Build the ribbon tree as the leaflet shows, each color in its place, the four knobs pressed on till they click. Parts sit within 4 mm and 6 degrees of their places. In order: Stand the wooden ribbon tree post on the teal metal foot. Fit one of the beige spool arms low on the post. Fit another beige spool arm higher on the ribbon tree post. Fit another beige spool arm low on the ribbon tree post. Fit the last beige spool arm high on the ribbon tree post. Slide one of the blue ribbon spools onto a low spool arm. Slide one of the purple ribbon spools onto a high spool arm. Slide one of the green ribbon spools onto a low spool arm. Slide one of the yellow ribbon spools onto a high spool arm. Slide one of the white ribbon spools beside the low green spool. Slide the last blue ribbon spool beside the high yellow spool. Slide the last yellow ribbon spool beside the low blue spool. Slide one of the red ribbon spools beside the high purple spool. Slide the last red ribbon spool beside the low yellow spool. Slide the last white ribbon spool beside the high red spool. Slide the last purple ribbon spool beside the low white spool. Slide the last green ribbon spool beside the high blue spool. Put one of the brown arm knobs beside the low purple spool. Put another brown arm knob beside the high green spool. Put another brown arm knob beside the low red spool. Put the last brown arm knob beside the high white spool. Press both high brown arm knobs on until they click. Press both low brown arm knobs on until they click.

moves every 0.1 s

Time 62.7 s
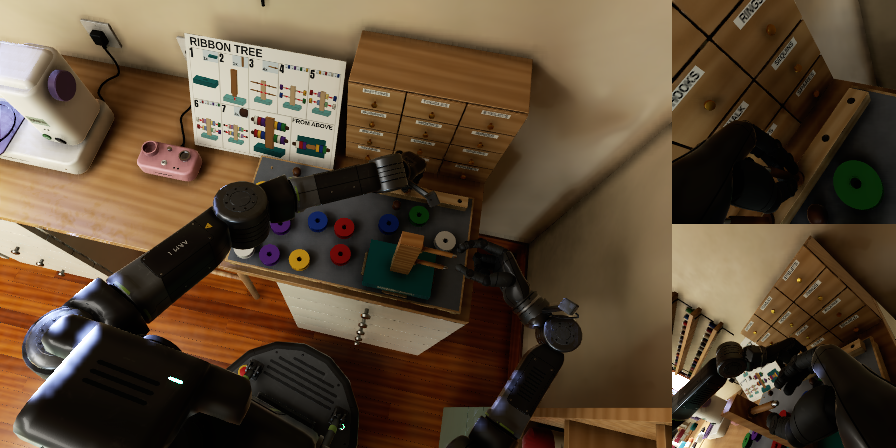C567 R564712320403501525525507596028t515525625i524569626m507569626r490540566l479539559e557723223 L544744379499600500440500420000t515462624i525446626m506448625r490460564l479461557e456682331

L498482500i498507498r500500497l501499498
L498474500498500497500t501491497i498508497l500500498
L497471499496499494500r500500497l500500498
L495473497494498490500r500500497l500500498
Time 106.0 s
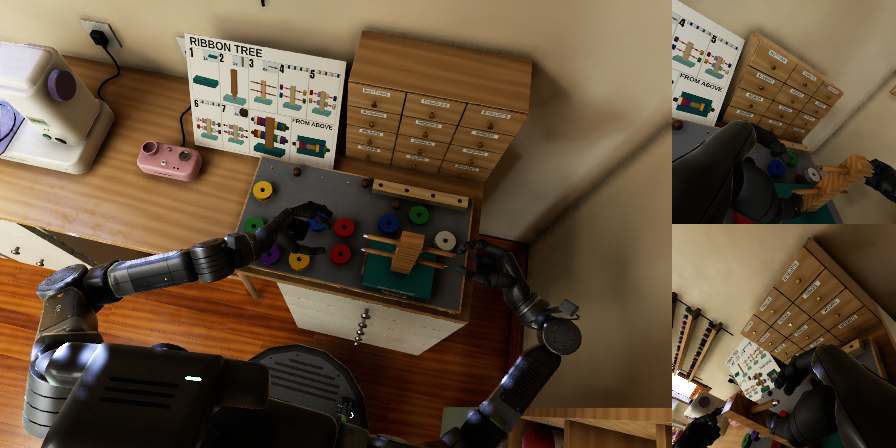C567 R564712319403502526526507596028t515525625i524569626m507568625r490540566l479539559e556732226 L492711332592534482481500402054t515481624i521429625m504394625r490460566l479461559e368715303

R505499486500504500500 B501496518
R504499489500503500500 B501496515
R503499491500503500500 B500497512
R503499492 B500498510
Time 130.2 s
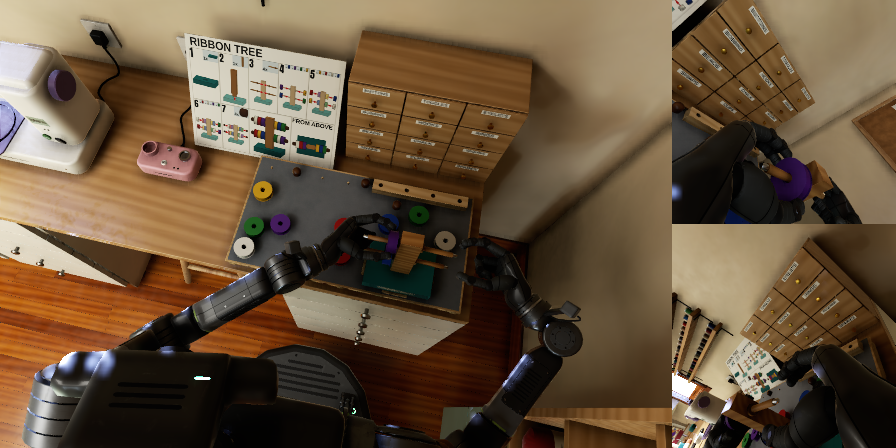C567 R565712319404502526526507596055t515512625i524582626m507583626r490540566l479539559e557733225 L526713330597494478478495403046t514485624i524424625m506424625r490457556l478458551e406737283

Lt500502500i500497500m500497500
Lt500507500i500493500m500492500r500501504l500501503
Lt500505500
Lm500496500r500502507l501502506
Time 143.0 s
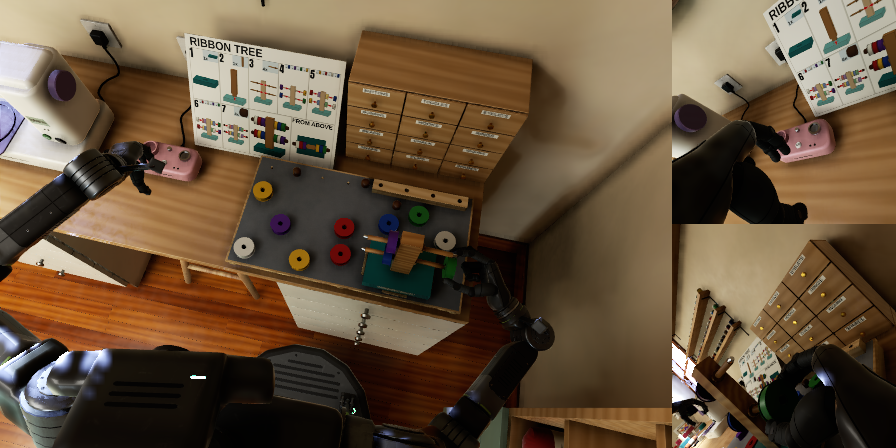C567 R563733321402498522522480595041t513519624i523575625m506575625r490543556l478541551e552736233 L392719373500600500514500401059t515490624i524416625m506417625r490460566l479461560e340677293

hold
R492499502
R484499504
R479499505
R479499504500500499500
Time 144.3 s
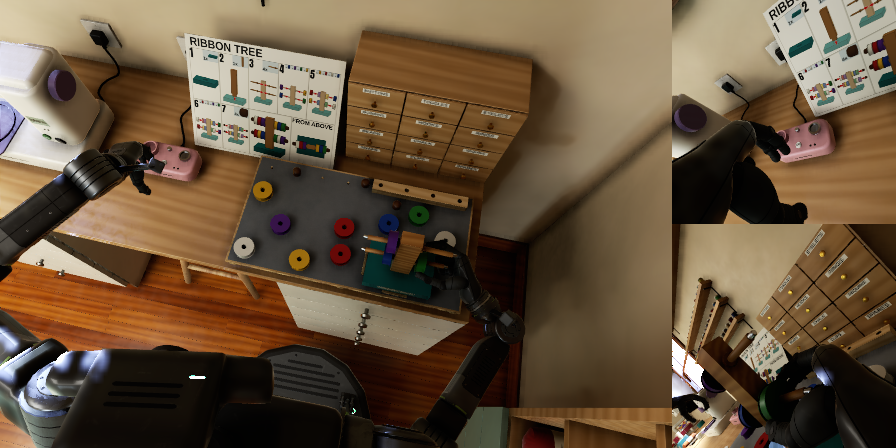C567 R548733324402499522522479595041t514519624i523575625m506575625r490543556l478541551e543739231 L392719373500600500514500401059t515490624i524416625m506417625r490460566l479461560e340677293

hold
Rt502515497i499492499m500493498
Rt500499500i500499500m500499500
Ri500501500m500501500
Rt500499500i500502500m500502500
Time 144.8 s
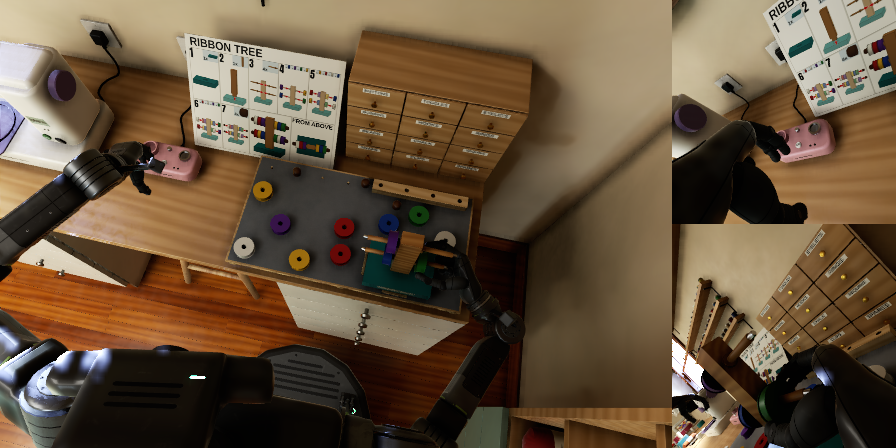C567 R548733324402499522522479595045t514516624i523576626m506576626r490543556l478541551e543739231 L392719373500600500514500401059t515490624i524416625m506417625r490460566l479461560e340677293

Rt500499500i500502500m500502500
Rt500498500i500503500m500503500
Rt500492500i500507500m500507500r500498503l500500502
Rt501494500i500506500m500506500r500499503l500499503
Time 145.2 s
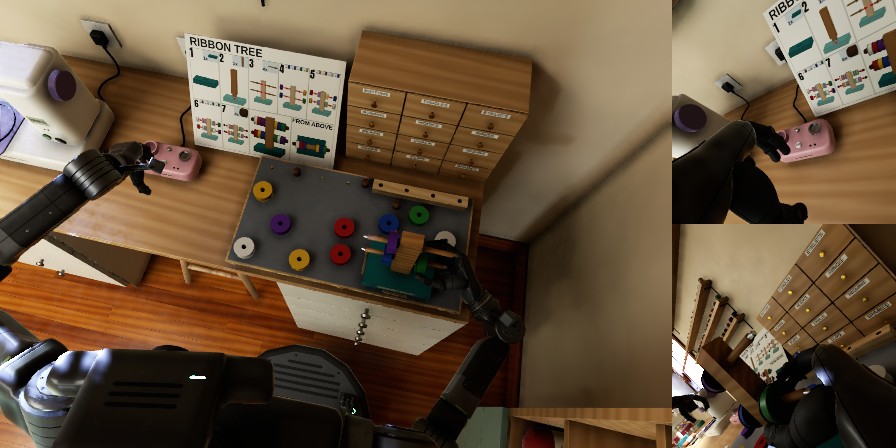C567 R548733324402499522522479595051t514514624i524580626m506580626r490543557l478541551e543739231 L392719373500600500514500401059t515490624i524416625m506417625r490460566l479461560e340677293

Ri500503500r500498506l501498506
Rm500501500r500499503l500499503
R507499499t501500500
R520499495r500500502l500500502
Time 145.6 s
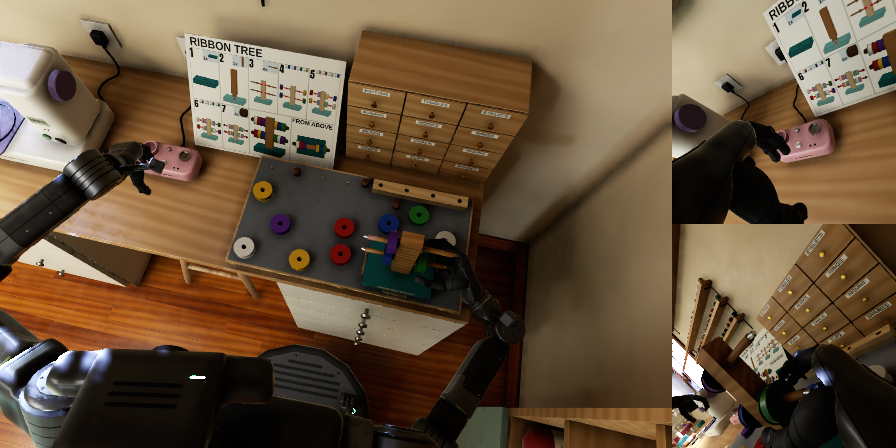C567 R548733324402499522521479595059t515510624i524584626m506584626r490541561l478540556e543739231 L392719373500600500514500401059t515490624i524416625m506417625r490460566l479461560e340677293

R534499492
R542500490
R540496491500499498500r500500502l500500502
R532489494501498495500
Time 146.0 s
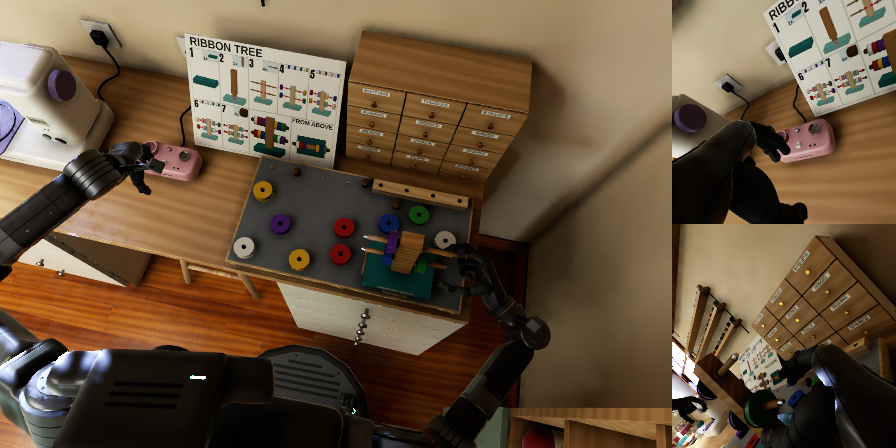C567 R562732321402500522521479596059t515510624i524584626m506584626r490541564l478540558e552736232 L392719373500600500514500401059t515490624i524416625m506417625r490460566l479461560e340677293

R519474499503496490500r500500502
R505456505504494485500r500499501l501500501
R493441509504493481500r500499501
R485437511504493480500
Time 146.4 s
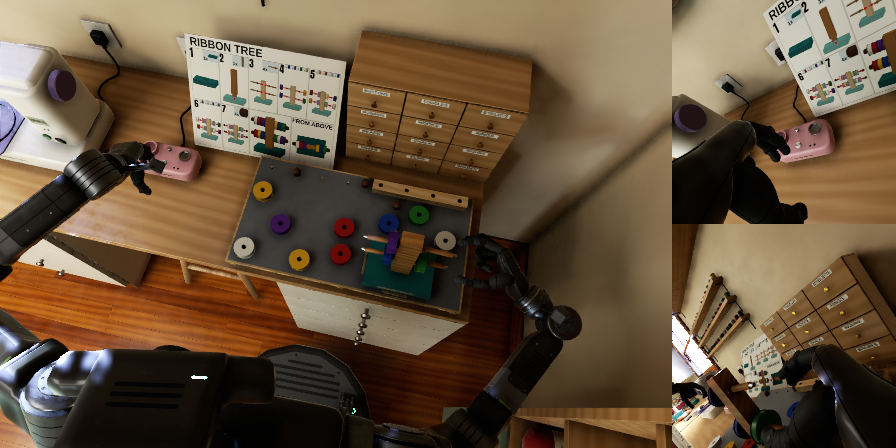C567 R566719322403517515510472596059t515510624i524584626m506584626r490540566l479540560e561731235 L392719373500600500514500401059t515490624i524416625m506417625r490460566l479461560e340677293

R479438511504493481500
R473443512504493481500
R468450512504493480500
R463459511504493479500
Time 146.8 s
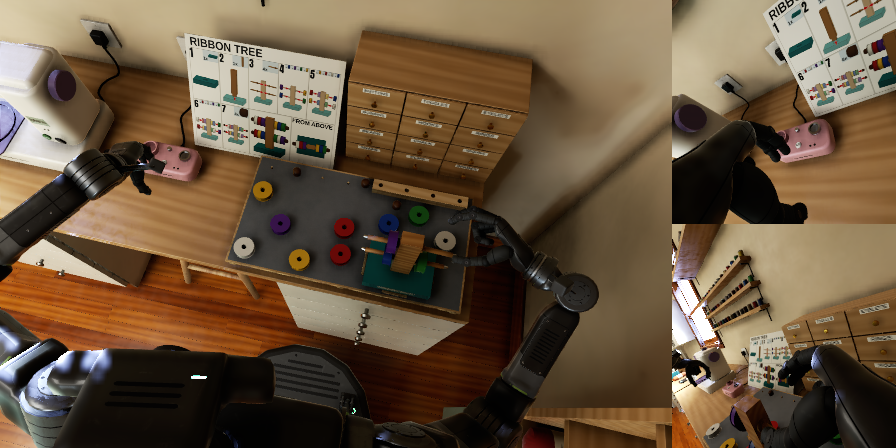C567 R557698326409541507493467594059t515510624i524584626m506584626r490540566l479540560e570724241 L392719373500600500514500401059t515490624i524416625m506417625r490460566l479461560e340677293

R458469510504494479500
R454479509504494480500
R450489509504494480500
R448499508503494480500
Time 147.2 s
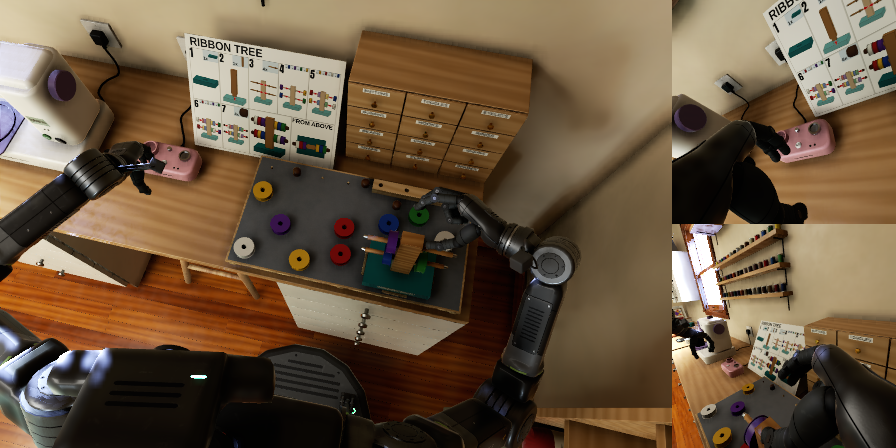C567 R540690330424564503475467591059t515510624i524584626m506584626r490540566l479540560e575718249 L392719373500600500514500401059t515490624i524416625m506417625r490460566l479461560e340677293

R445510507503495479500
R444519506503495480500e492499521
R444526505503495481500e487504520
R445532504502495482500e484507520
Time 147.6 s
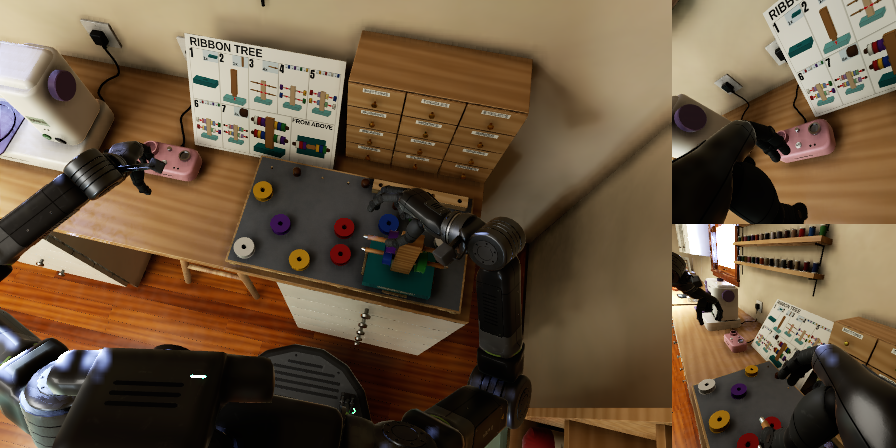C567 R519697333443583500461473588059t515510624i524584626m506584626r490540566l479540560e573717257 L392719373500600500514500401059t515490624i524416625m506417625r490460566l479461560e340677293

R447536503502496483500e482508517
R451539502502496484500
R453542501501496485500
R455545500501497485500
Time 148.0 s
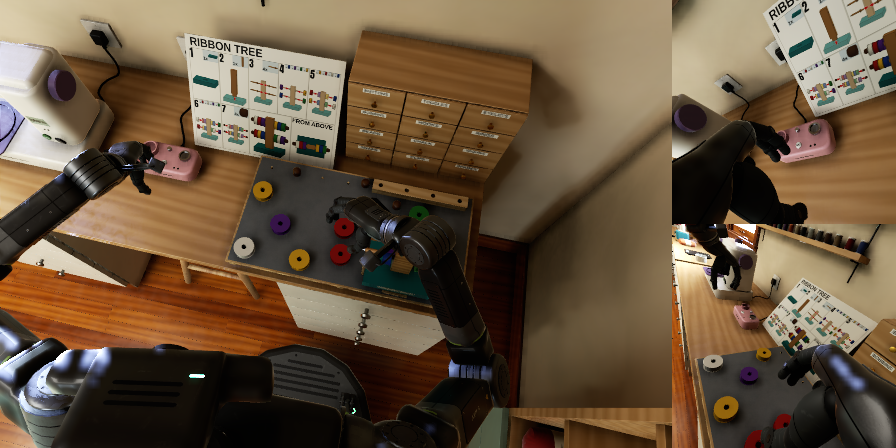C567 R501712334463593499450481585059t515510624i524584626m506584626r490540566l479540560e566720263 L392719373500600500514500401059t515490624i524416625m506417625r490460566l479461560e340677293

R457547500501497485500
R459548500501496486500
R463548500501496486500
R466547499501497486500
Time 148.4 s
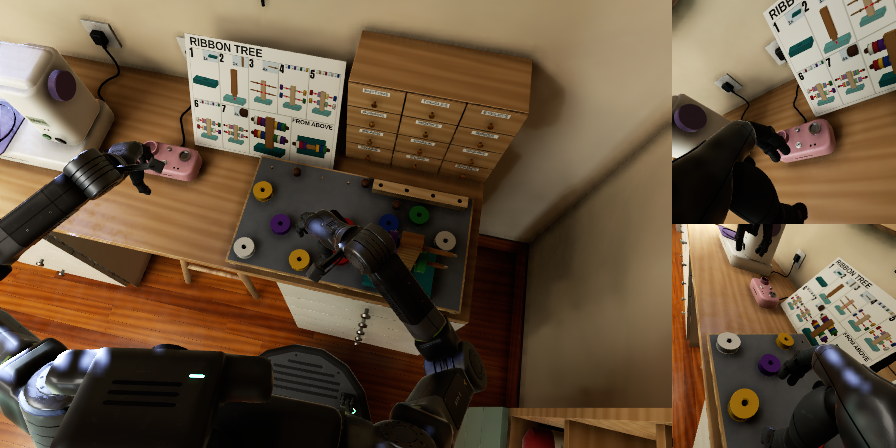C567 R485731334482598498444491582059t515510624i524584626m506584626r490540566l479540560e556725267 L392719373500600500514500401059t515490624i524416625m506417625r490460566l479461560e340677293

R473541499501497487500
R482532499500497489500
R491520499500498493500
R497509499
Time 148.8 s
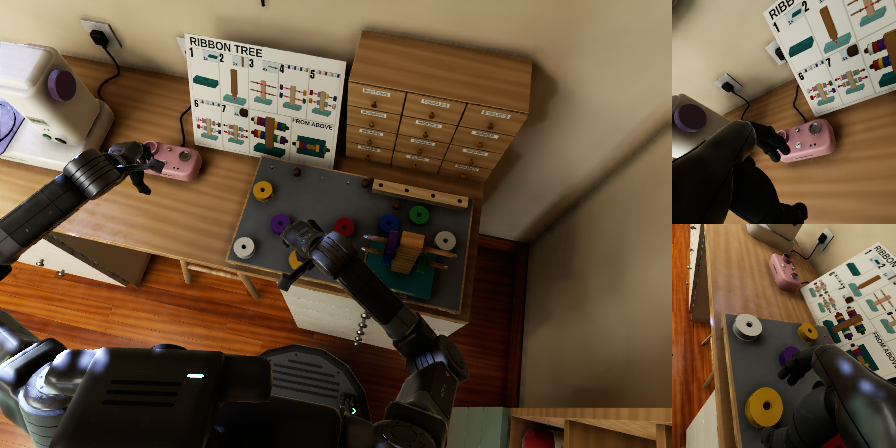C567 R477744334497600498440500580059t515510624i524584626m506584626r490540566l479540560e549727269 L392719373500600500514500401059t515490624i524416625m506417625r490460566l479461560e340677293

R500502499500500499500
hold
hold
R501508499
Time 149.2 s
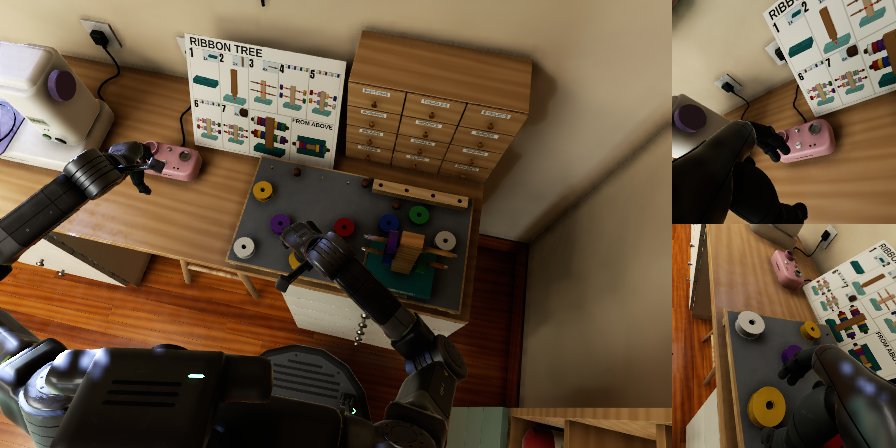C567 R477745334498600498440500580059t515510624i524584626m506584626r490540566l479540560e548727269 L392719373500600500514500401059t515490624i524416625m506417625r490460566l479461560e340677293

R501516499
R501521499
R501517500
R501511500
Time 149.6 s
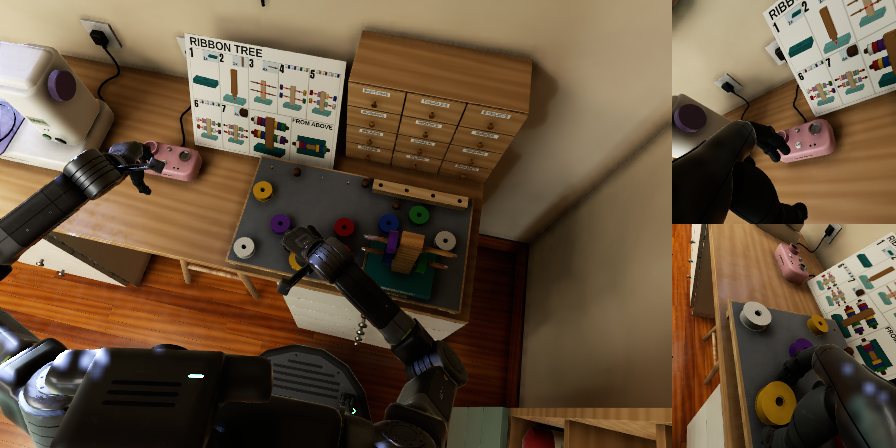C567 R477752334498600498440501580059t515510624i524584626m506584626r490540566l479540560e548729266 L392719373500600500514500401059t515490624i524416625m506417625r490460566l479461560e340677293

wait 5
R501499499
hold
hold
R501499499t500505500i500495500m500495500
hold
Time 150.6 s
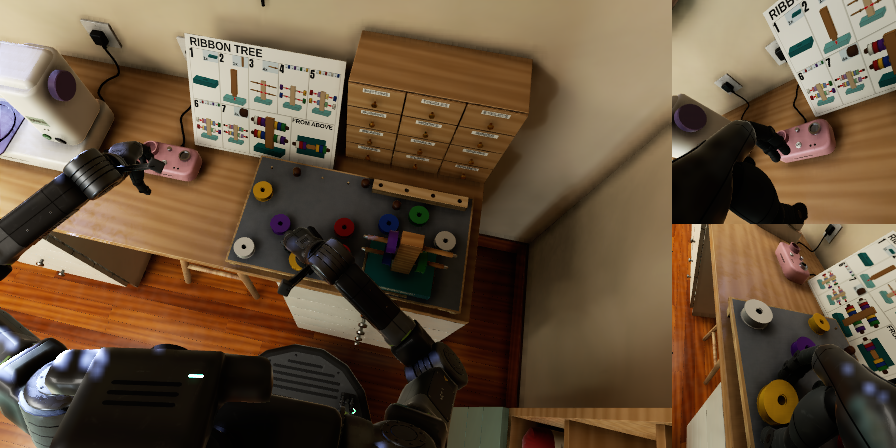C567 R477753334498600498440500580057t515511624i524583626m506583626r490540566l479540560e548729266 L392719373500600500514500401059t515490624i524416625m506417625r490460566l479461560e340677293

Rt500505500i500495500m500495500
Rt500504500i500495500m500494500
Rt500504500i500495500m500494500
Rt500504500i500495500m500494500
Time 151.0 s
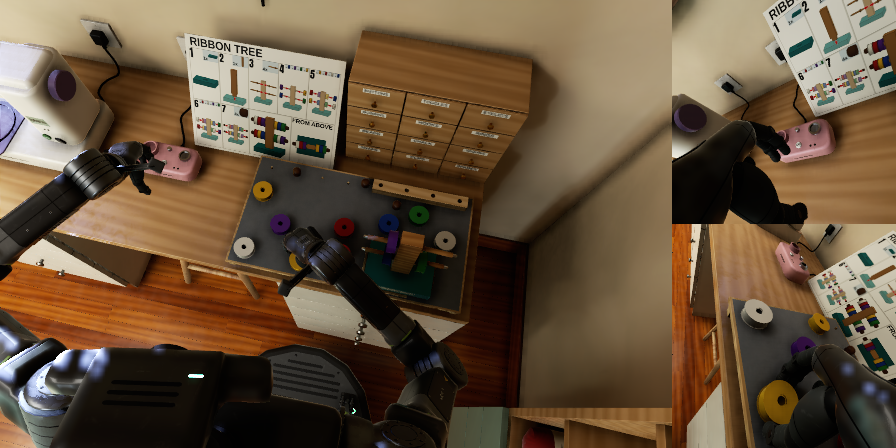C567 R477753334498600498440500580046t515515624i524576626m506576626r490540566l479540560e548729266 L392719373500600500514500401059t515490624i524416625m506417625r490460566l479461560e340677293

Rt500501500i500499500m500499500
Rt500511498i500495499m500495498r500500499l500500499
Rt501523496i499490498m500490497r500500497l500500497
Rt502530493i499486497m500486495
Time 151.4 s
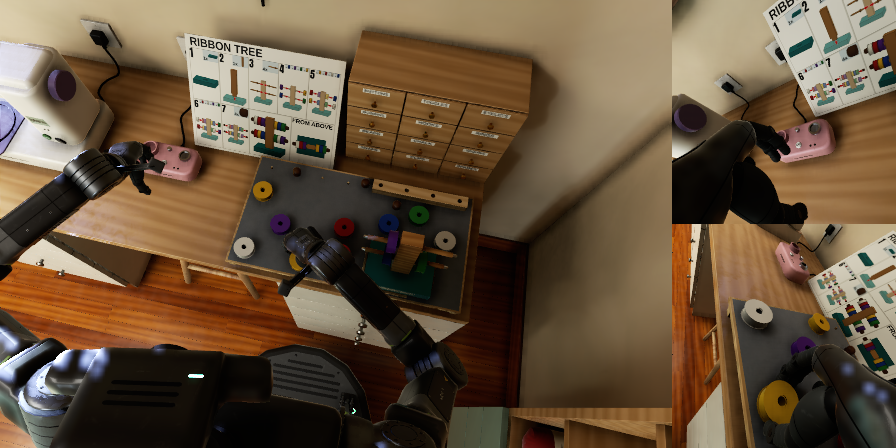C567 R477753334498600498440500580042t515517624i524574625m506575625r490540564l479540558e548729266 L392719373500600500514500401059t515490624i524416625m506417625r490460566l479461560e340677293

R501494499r500500497
R501483499t502529492i498484497m500484495r500500497l501501498
R502471500500500502500l501501498
R503463500499501505500r500500497l501501498
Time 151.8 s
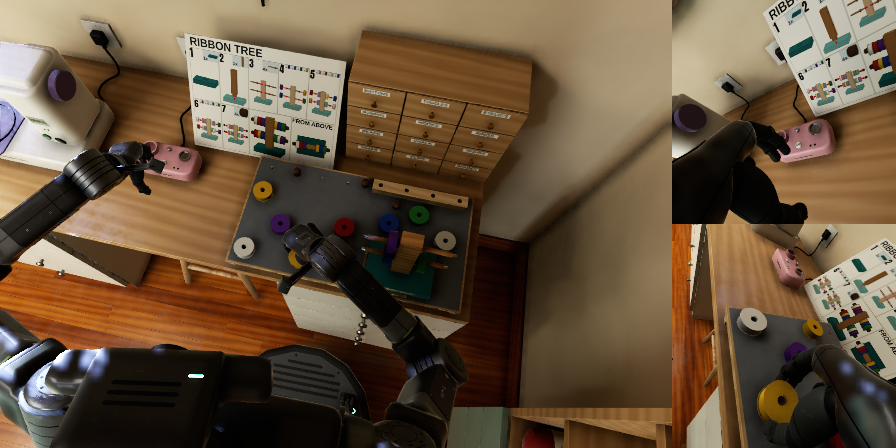C567 R477746334496600498440500580041t515518624i524574626m507574625r490540561l479540555e549728268 L392719373500600500514500401059t515490624i524416625m506417625r490460566l479461560e340677293

R508457499497502509500m499484495r500500497l500500498
R514450498495503513500
R522445497495504516500t503529492r500501497l500500498
R528445496494505518500
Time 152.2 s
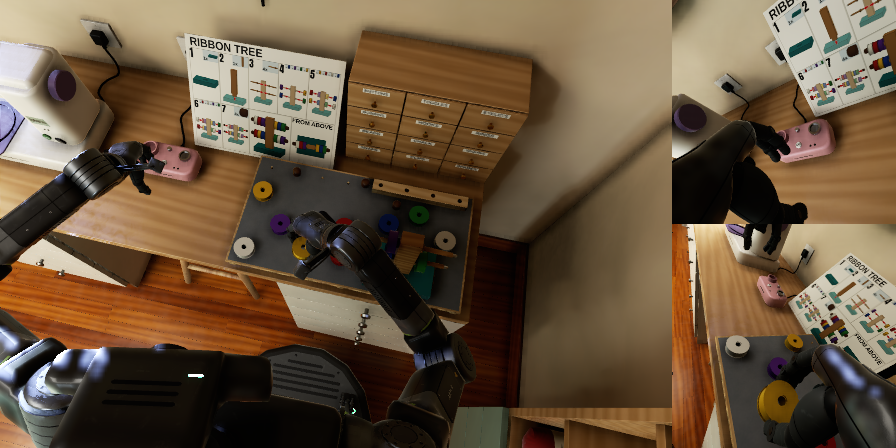C567 R482727333478597493444494583041t516518624i524574626m506574625r490541558l479541553e552724270 L392719373500600500514500401059t515490624i524416625m506417625r490460566l479461560e340677293

R533449495494505518500e517493496
R536453494493505519500r499501499l500501498e517495492
R539457493493505519500e517496488
R542461493494506519500
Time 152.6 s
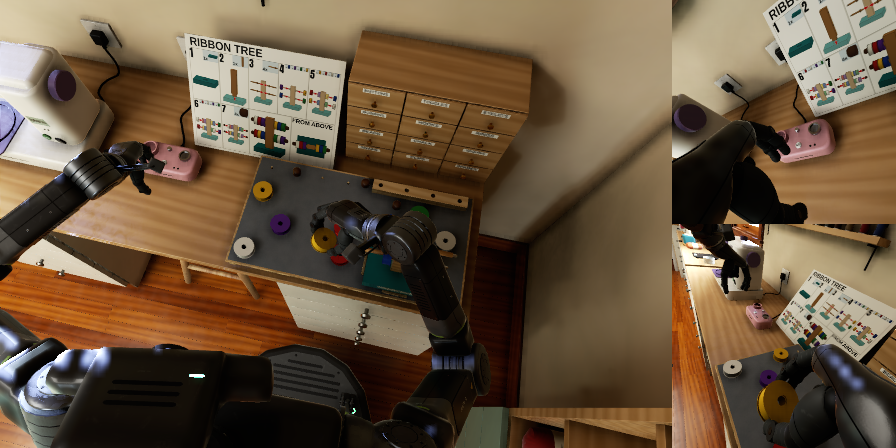C567 R495709330454588487452488587041t516518624i524574626m506574625r490542556l478542551e559722267 L392719373500600500514500401059t515490624i524416625m506417625r490460566l479461560e340677293

R543466493494506519500t501529492r500502499
R545470492494507519500
R546473492494507519500
R547477491495507519500
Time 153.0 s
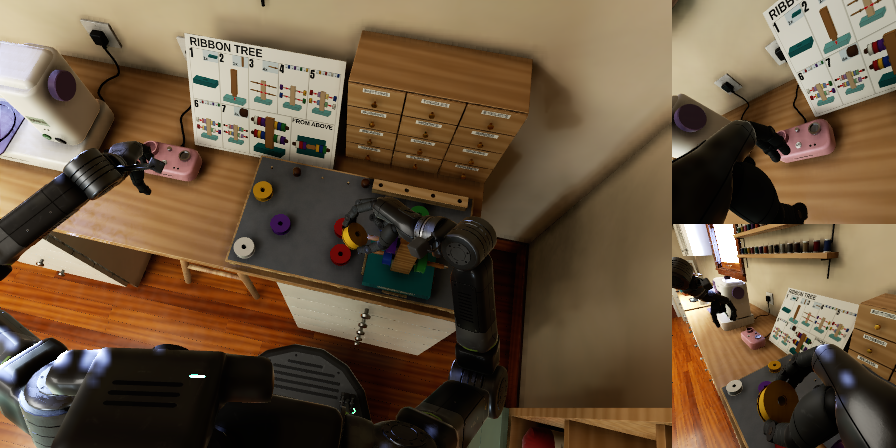C567 R512697328433573487465484592041t515518624i524574626m506574625r490543556l478542551e566721259 L392719373500600500514500401059t515490624i524416625m506417625r490460566l479461560e340677293

R549481491495507519500e507505477
R550485491495508519500
R550489491495508519500
R550493491496508519500
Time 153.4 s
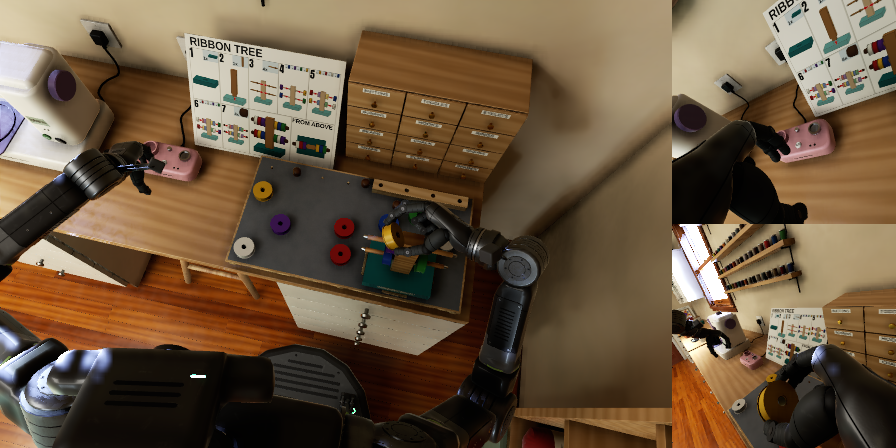C567 R530691324415553491479482596041t515518624i524574626m506574625r490543556l478542551e568723250 L392719373500600500514500401059t515490624i524416625m506417625r490460566l479461560e339677293

R550498491497509519500
R551503491497509519500
R550509491498509518500
R549515491499510518500e487512484
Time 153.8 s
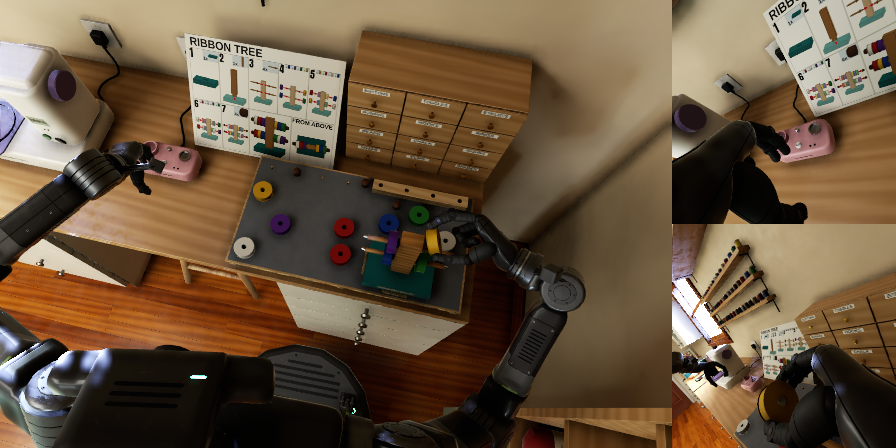C567 R549692321405530501496482598041t515518624i524574626m506574625r490543556l478542551e567726242 L392719373500600500514500401059t515490624i524416625m506417625r490460566l479461560e339677293

R547523492501511518500
R544531493503510518500
R538538495505510516500
R530543496507509515500
